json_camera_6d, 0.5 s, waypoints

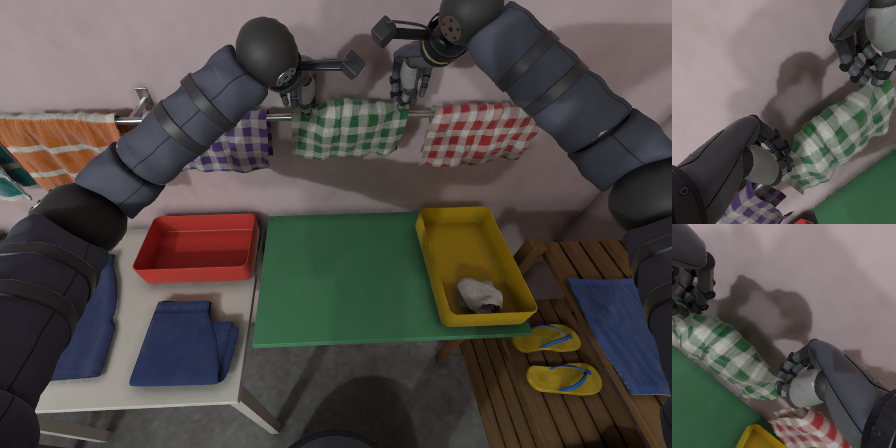R 124 -234 589, -2 56 83, -19 -82 55, 0, tips 15 41 123, 21 56 125, 4 57 125, -13 52 121, -28 53 109. L -53 -218 585, 2 41 91, -9 91 -40, 0, tips 16 -41 122, 21 -55 125, 4 -56 124, -12 -53 121, -28 -54 109. Base. Head 0 50. Camera 1528, 0 -64 -77
{"right": {"position": [0.124, -0.234, 0.589], "rotation": [-0.981, 0.146, -0.126, -0.192, -0.816, 0.545], "gripper": 0.000, "thumb": [0.015, 0.041, 0.123], "index": [0.021, 0.056, 0.125], "middle": [0.004, 0.057, 0.125], "ring": [-0.013, 0.052, 0.121], "little": [-0.028, 0.053, 0.109]}, "left": {"position": [-0.053, -0.218, 0.585], "rotation": [0.996, 0.070, -0.058, -0.088, 0.911, -0.404], "gripper": 0.000, "thumb": [0.016, -0.041, 0.122], "index": [0.021, -0.055, 0.125], "middle": [0.004, -0.056, 0.124], "ring": [-0.012, -0.053, 0.121], "little": [-0.028, -0.054, 0.109]}, "base": [0.000, 0.000, 0.000], "head": [0.000, 0.874]}

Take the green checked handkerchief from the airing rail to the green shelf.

{"right": {"position": [0.124, -0.234, 0.589], "rotation": [-0.981, 0.146, -0.126, -0.192, -0.816, 0.545], "gripper": 0.000, "thumb": [0.015, 0.045, 0.122], "index": [0.021, 0.054, 0.124], "middle": [0.004, 0.056, 0.124], "ring": [-0.013, 0.052, 0.121], "little": [-0.028, 0.053, 0.109]}, "left": {"position": [-0.053, -0.221, 0.580], "rotation": [0.996, 0.070, -0.059, -0.088, 0.911, -0.404], "gripper": 0.000, "thumb": [0.016, -0.045, 0.121], "index": [0.020, -0.050, 0.123], "middle": [0.004, -0.055, 0.124], "ring": [-0.012, -0.052, 0.121], "little": [-0.028, -0.054, 0.109]}, "base": [0.000, 0.000, 0.000], "head": [0.002, 0.874]}
